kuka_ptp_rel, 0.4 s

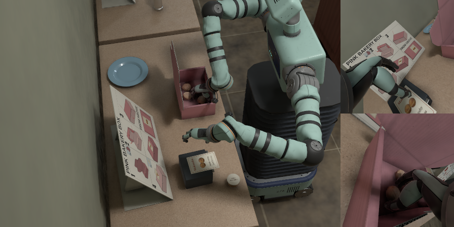R joints 123 13 -108 97 -124 99 -70, 437 42 22, -4 -6 -100, 82 -57 0, 53, tips 12 6 105, 17 72 106, 3 71 105. L joints 30 91 -3 106 119 -70 32, 506 366 181, 4 -24 -97, -96 26 -10, 63, tips 13 -3 105, 18 -78 106, 3 -79 105. Torso joints 203. Base. Camera 643 1239 1496, -3 -61 -79, -99 12 -6

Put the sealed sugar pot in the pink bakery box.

R: PTP_REL {A1 0.50, A2 0.32, A3 0.24, A4 0.22, A5 0.34, A6 0.19, A7 -0.33}
R: GRIP(53.7)
L: PTP_REL {A1 0.25, A2 0.12, A3 -0.29, A4 -0.07, A5 0.14, A6 -0.33, A7 0.08}
L: GRIP(65.4)
L: SET_thumb({thumb_x -0.1, thumb_y 9.9, thumb_z -0.3})
L: SET_index({index_x -0.5, index_y -5.1, index_z -0.7})
L: SET_middle({middle_x 0.0, middle_y -2.6, middle_z 0.4})
